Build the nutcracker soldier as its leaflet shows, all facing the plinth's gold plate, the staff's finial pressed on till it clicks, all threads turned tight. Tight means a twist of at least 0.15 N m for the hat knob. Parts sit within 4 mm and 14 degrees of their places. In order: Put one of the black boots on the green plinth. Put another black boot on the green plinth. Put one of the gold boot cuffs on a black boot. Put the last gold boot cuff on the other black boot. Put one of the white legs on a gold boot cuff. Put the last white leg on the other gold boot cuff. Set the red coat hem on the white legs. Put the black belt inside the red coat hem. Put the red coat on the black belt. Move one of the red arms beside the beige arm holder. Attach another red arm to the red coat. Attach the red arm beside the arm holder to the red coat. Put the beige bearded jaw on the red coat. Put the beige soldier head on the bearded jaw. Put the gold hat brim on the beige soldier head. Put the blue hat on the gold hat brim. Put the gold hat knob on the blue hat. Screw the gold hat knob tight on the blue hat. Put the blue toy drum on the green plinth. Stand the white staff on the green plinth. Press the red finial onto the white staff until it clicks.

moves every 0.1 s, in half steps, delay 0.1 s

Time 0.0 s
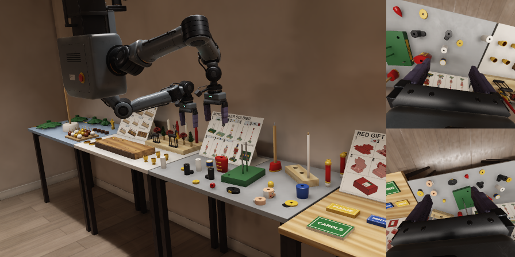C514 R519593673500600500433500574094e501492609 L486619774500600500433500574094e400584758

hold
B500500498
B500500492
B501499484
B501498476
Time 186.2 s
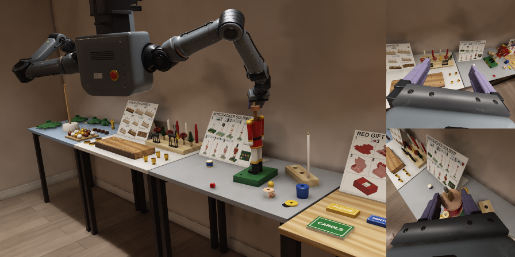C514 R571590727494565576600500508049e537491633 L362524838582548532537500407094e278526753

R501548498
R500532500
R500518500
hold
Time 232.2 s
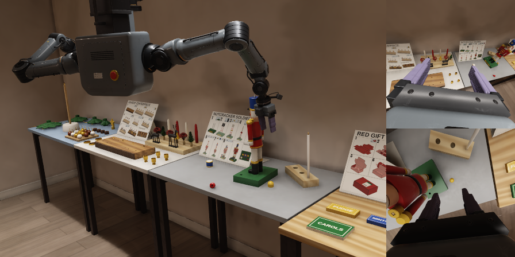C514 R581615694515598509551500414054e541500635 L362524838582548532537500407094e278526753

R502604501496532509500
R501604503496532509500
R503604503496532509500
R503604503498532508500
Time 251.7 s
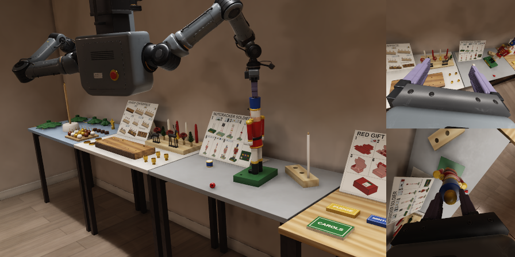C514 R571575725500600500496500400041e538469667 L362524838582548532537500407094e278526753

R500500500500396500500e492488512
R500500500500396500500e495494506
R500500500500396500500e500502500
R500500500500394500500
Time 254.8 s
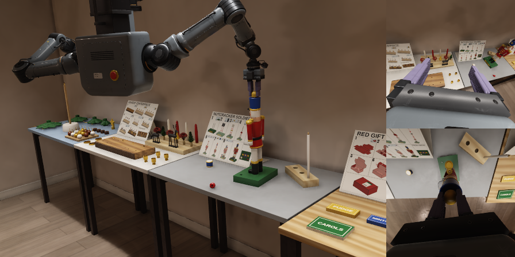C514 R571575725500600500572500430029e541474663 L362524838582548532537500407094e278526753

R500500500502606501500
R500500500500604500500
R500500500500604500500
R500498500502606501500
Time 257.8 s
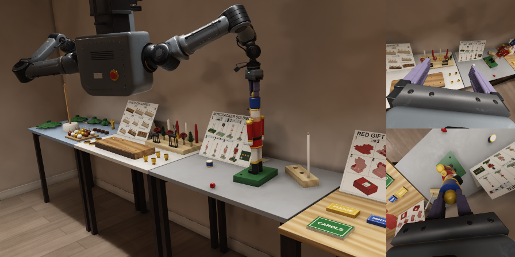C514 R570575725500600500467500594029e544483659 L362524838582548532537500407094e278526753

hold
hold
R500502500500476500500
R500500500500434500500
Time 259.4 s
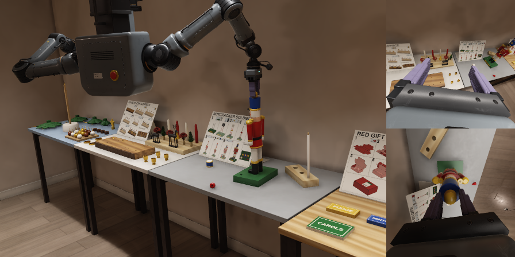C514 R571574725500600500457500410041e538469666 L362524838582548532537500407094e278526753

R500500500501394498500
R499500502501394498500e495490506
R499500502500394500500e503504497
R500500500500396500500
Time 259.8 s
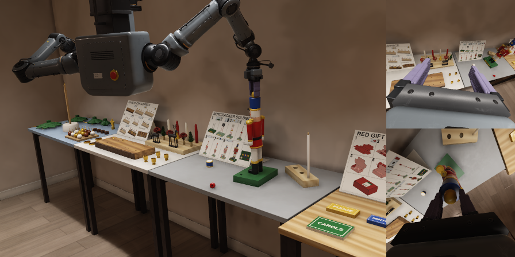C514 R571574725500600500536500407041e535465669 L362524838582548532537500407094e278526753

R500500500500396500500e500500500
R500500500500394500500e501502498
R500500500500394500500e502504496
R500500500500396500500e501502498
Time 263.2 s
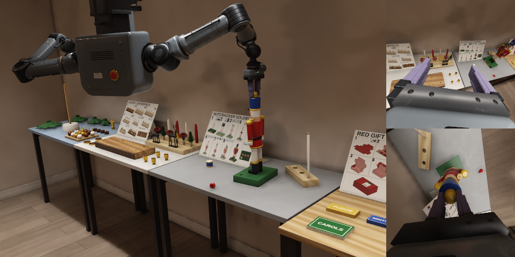C514 R571575725500600500410500456029e544482659 L362524838582548532537500407094e278526753

R502498501500604500500
R500498500500606500500e499496502
R500498500500606500500
R500498500500606500500e500502500
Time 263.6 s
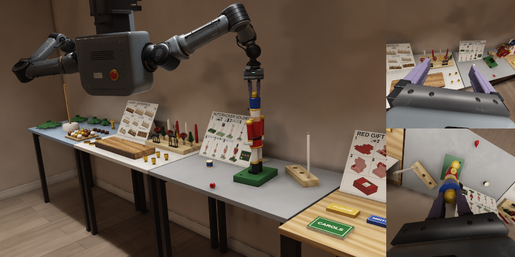C514 R571575725500600500406500534029e544482659 L362524838582548532537500407094e278526753

R500498500500606500500e497494503
R500498500500606500500
R500498500500580500500
R502498501500538500500
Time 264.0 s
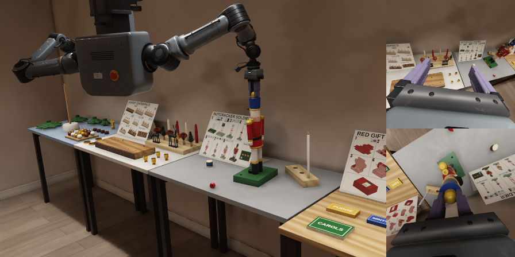C514 R570575725500600500458500591029e544482659 L362524838582548532537500407094e278526753

hold
hold
R500498500500500500500
R500498500500500500512
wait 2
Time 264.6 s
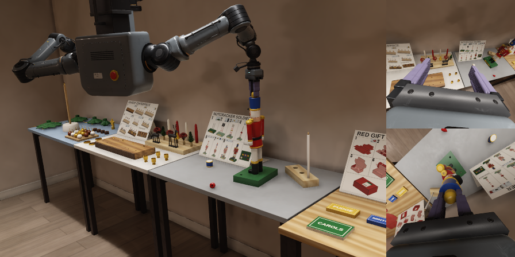C514 R571575725500600500467500594029e544483659 L362524838582548532537500407094e278526753

hold
hold
hold
R500500500500476500500
R501500498500432500500
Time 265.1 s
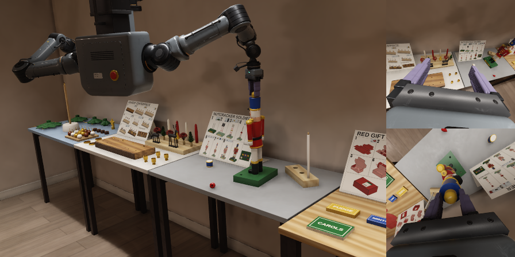C514 R571574725500600500466500594041e544483659 L362524838582548532537500407094e278526753

R501500498500404500500
R500500500500396500500
R500500500500396500500
R500500500500394500500
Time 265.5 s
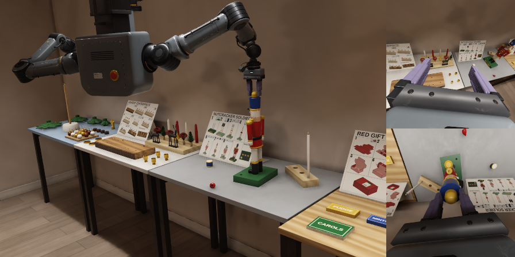C514 R571575725500600500417500556041e543480660 L362524838582548532537500407094e278526753

R500500500500394500500e488472512
R500500500500394500500
R500500500500394500500
R500500500501396498500
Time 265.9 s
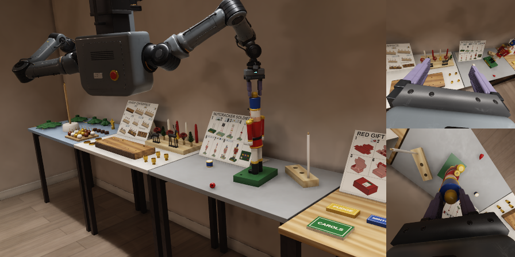C514 R571575725500600500403500478041e541474663 L362524838582548532537500407094e278526753

R500500500501396498500
R500500500500396500500
R500500500500394500500
R500500500500394500500e484472521
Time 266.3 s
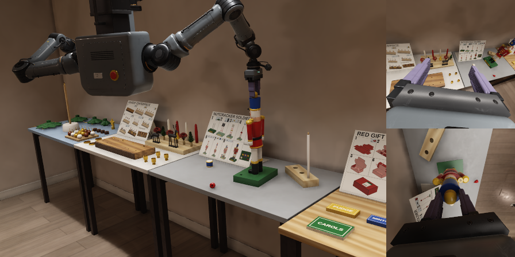C514 R571575725500600500448500414041e538469666 L362524838582548532537500407094e278526753

R500498500500396500500e485478517
R500498500500394500500e495492506
R500500500500394500500e502502496
R502500501500396500500
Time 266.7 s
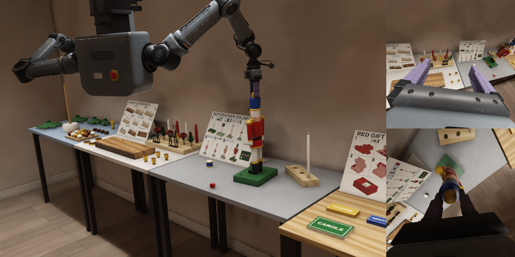C514 R571574725500600500527500404041e535465669 L362524838582548532537500407094e278526753

R500500500500396500500e500500500
R499500502500394500500e502502496
R500502500500394500500e502504496
R500500500500396500500
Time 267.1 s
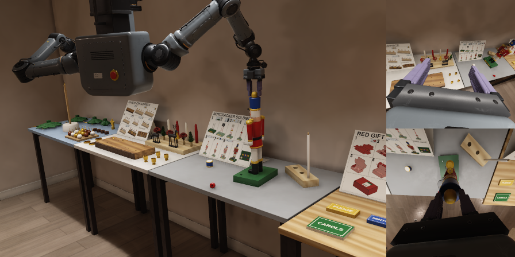C514 R571574725500600500588500453041e536465669 L362524838582548532537500407094e278526753

R500500500502396501500e498498499
R500498500500394500500e503504495
R500500500500418500500e506508492
R499500502500462500500
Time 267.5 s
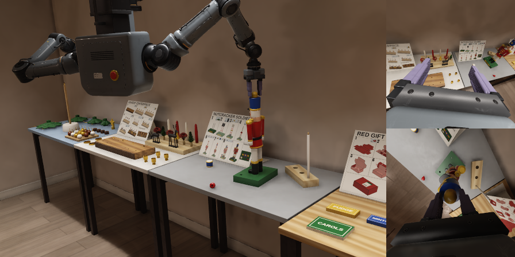C514 R571574725500600500595500531041e535465669 L362524838582548532537500407094e278526753

hold
hold
R500500500500500500492
hold
R501500498500500500492
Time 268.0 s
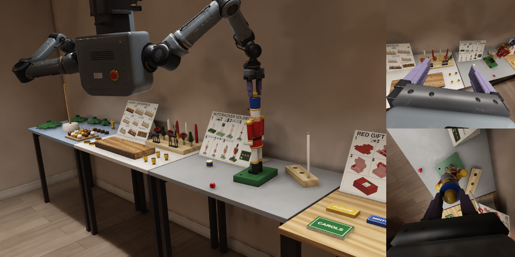C514 R571574725500600500588500547041e536466669 L362524838582548532537500407094e278526753

hold
R500500500500500500492
hold
R500500500500500500492
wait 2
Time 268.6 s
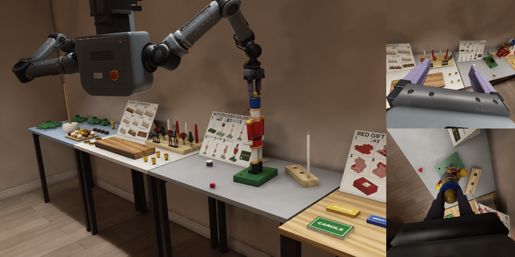C514 R571574725500600500588500547033e536466669 L362524838582548532537500407094e278526753

hold
R500500500500500500492
hold
R500500500500526500492
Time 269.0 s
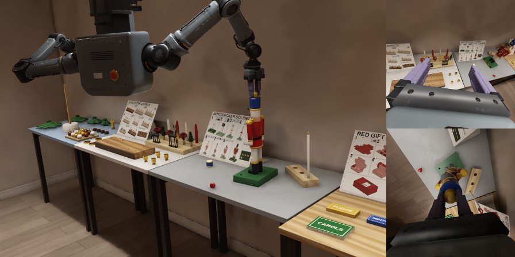C514 R571574725500600500588500547029e536466669 L362524838582548532537500407094e278526753

R500500500500568500500
R500500500500596500500
R500500500500604500500
R500500500500604500500
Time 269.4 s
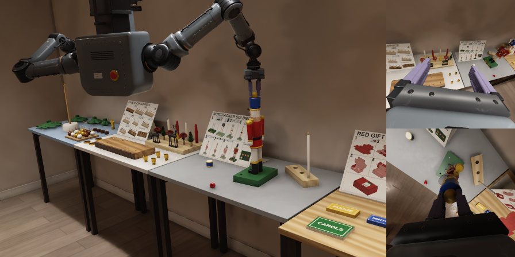C514 R571575725500600500600500494029e538469666 L362524838582548532537500407094e278526753

R502500501500606500500
R502500501500606500500
R500500500500604500500
R500500500500606500500
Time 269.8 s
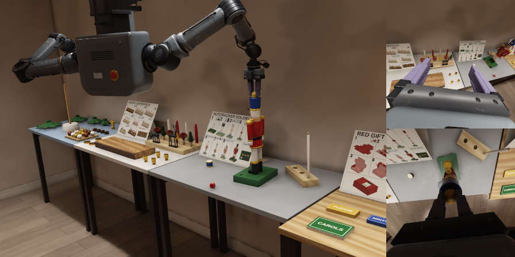C514 R571575725500600500565500424029e541474663 L362524838582548532537500407094e278526753

R500500500500606500500
R500500500500604500500
R501500498500606500500
R501500498500606500500
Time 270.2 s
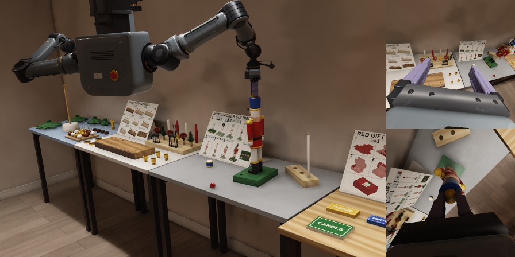C514 R571575725500600500491500400029e543479661 L362524838582548532537500407094e278526753

R500500500500606500500
R500500500500608500500e500502500
R500500500500606500500
R500500500500606500500e499496502
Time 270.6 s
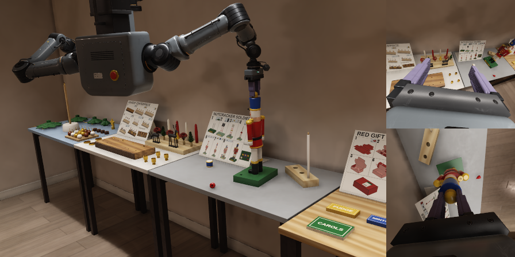C514 R571575725500600500422500438029e544482659 L362524838582548532537500407094e278526753

R500500500499608502500
R500500500500608500500e503506499
R500500500500608500500e498496499
R499500502502608501500
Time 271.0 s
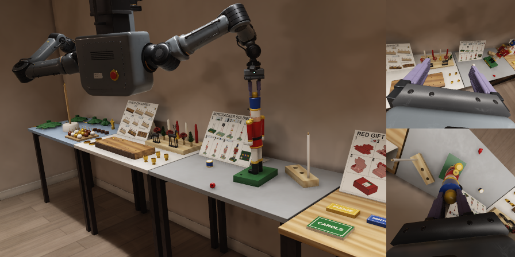C514 R571575725500600500401500514030e544482659 L362524838582548532537500407094e278526753

R499500502500608500500
R500500500500608500500e498496504
R500500500500608500500
R500500500500584500500
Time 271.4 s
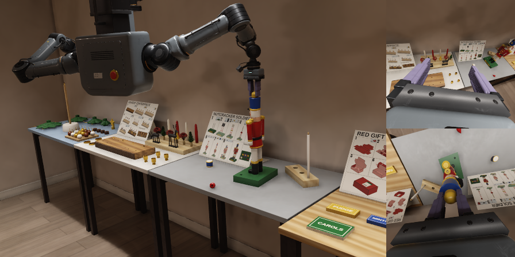C514 R571575725500600500441500581030e544482660 L362524838582548532537500407094e278526753

R500500500502540501500
R501500498500512500500
hold
hold
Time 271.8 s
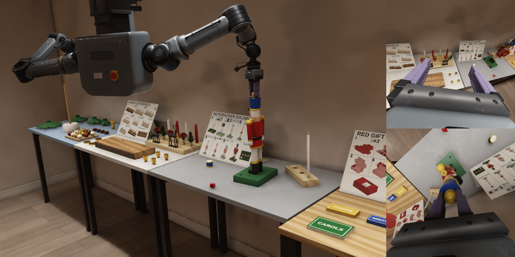C514 R571575725500600500466500594029e544483659 L362524838582548532537500407094e278526753

R500500500500494500500
R500500500500490500512
R500500500500492500500
hold
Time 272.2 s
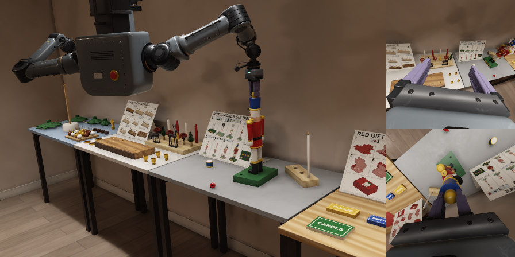C514 R571575725500600500461500592029e544483659 L362524838582548532537500407094e278526753

hold
hold
hold
hold
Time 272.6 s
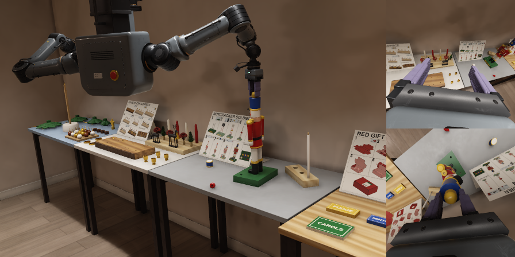C514 R571575725500600500461500592041e544483659 L362524838582548532537500407094e278526753

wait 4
R500502500
hold
hold
hold
R500484500
R500466500
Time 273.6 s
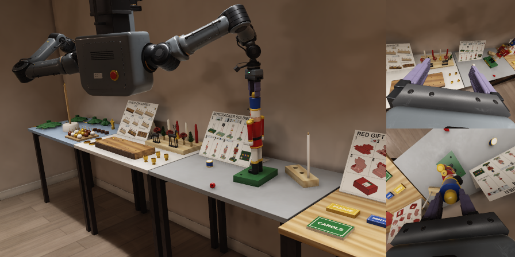C514 R571575725500600500461500592041e544483659 L362524838582548532537500407094e278526753

R500446500e480458504
R500436500e472446507
R502444501e473452505
R503462499499498497500e478462505
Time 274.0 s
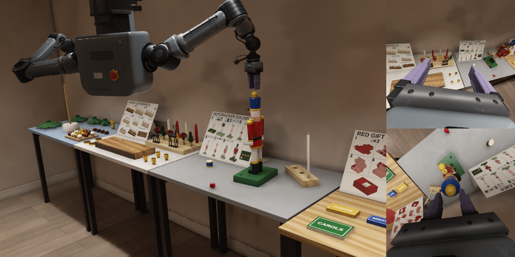C514 R571564725500600500461500592041e541475659 L362524838582548532537500407094e278526753

R506470496500492491500e482472496
R510474492500488485500e484482486
R513480491501488483500
R514488489501488483500
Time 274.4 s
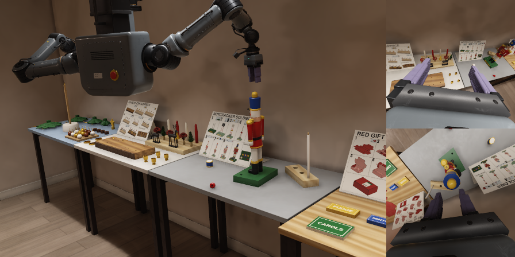C514 R572557724505600501457502590041e536469658 L362524838582548532537500407094e278526753

R517496486500486480500
R521504483502484477500
R524510480505482476500
R531514477505478474500
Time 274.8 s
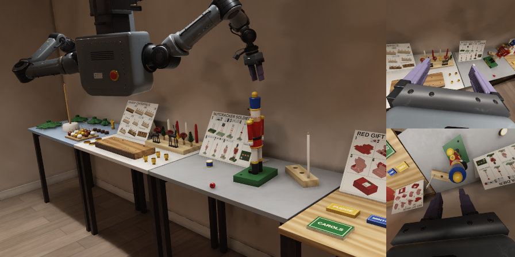C514 R576555721522598504447508585041e535470652 L362524838582548532537500407094e278526753

R531520477506476472500
R531524477506476472500
R530526478508476473500
R528524478510476474500
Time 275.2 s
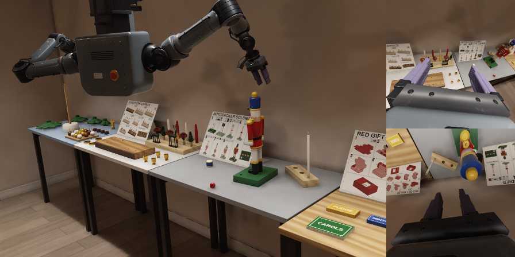C514 R583560716540591514436517575041e534477639 L362524838582548532537500407094e278526753

R525522479509478476500
R521516483507482479500
R514510489507486485500
R510504492504492491500
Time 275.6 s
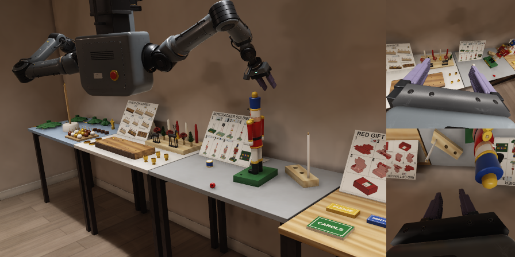C514 R588564712552581527428524565041e529480628 L362524838582548532537500407094e278526753

R504500495503496495500
hold
R500500500
hold
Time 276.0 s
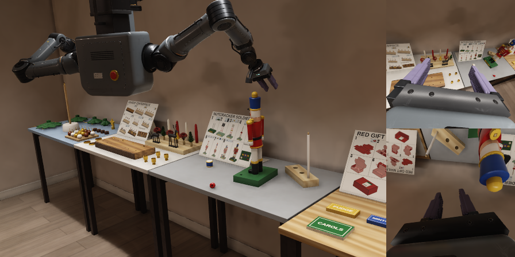C514 R590565711554578531426526562041e526480626 L362524838582548532537500407094e278526753

B500500499
B500500495
B500500486
B500500476
B500500466
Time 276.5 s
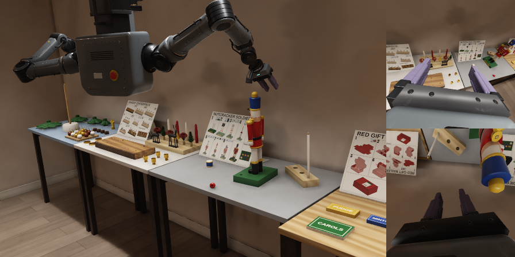C514 R590565709554578531427526563041e525480623 L363524838582548531536500407094e279526756

B500500457
B500500448
B500500441
B500500435
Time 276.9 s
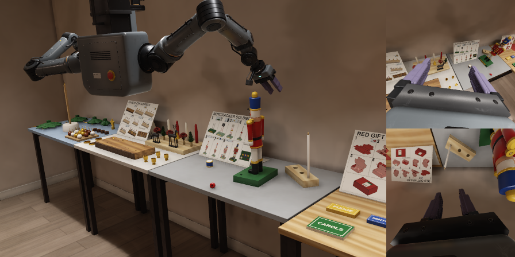C514 R590565684558578523436526572041e514480609 L383524843585548520523500403094e288526772

B499500430
B499500426
B500500423
B500500422
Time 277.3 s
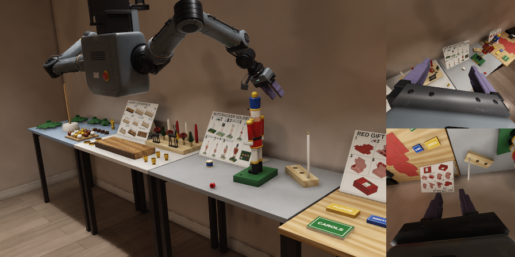C514 R583565646562578510453526584041e493480589 L415524845588548501501500400094e306526796

B500500422
B500500422
B500500425
B500500429
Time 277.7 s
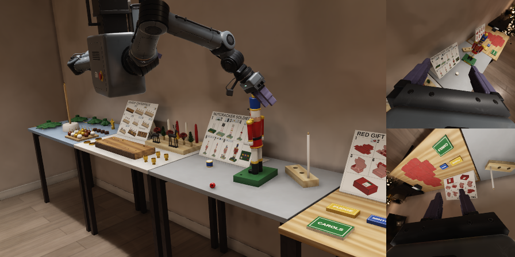C514 R568565610563578497472526592041e464480572 L446524841586548482480500402094e333526818

B500500434
B500500440
B500501447
B500501455
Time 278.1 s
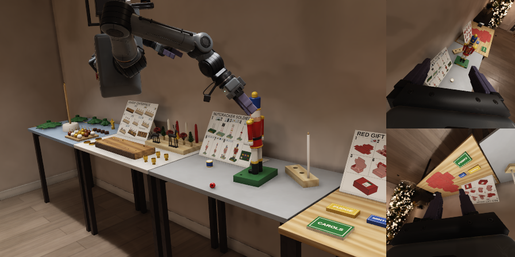C514 R546565578560578484492526596041e437480563 L476524830580548465460500408094e360526831

B500500464
B500499473
B500500483
B500500493
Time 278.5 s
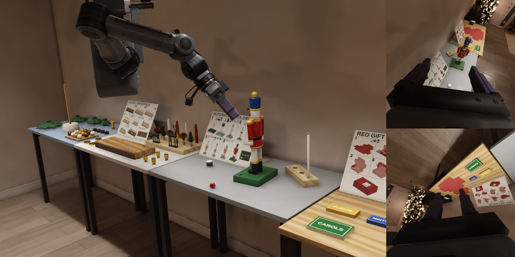C514 R528565561558578475506526596041e422480561 L494524819575548454447500415094e376526836

hold
hold
hold
hold
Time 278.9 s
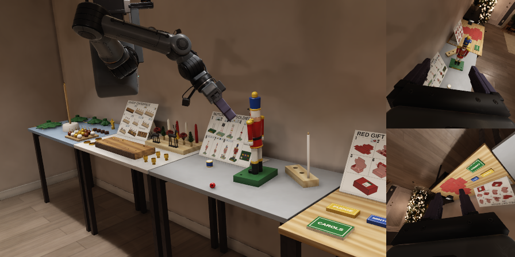C514 R526565559557578475507526596041e420480561 L495524818574548453446500416094e377526836

L512504493503500505500
L526510485506502510500
L540528478511504515500
L546548472512504518500
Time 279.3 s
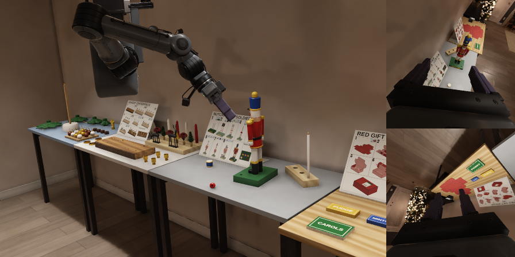C514 R526565559557578475507526596041e420480561 L498525817572552454446500416094e381524838

L542570469512502518500
L535586472511502515481
L526598472509502511500
L519600476508500510470
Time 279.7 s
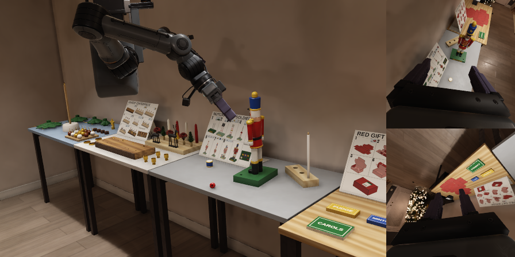C514 R526565559557578475507526596041e420480561 L506537811564563457444500417094e392518842

L513600479507498508500
L510602481506498506500e514506501
L505604481503498505500
L504602482502498503500
